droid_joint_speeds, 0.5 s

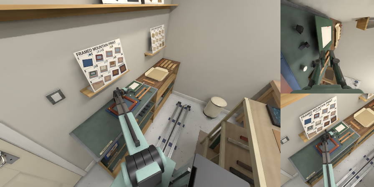R joints 34 75 123 123 -75 -53 3, 615 -599 79, 0 -94 -34, 0 -34 94, 13. Torso joints 664. Base. Head -56 42. Camera 1 100 841, 41 -62 -67, -83 -55 0

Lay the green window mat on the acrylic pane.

[0.00, -0.05, 0.008, 0.008, -0.04, 0.02, 0.06, 0.86, 0.000, 0.000, 0.000, 0.000, 0.00, 0.00]
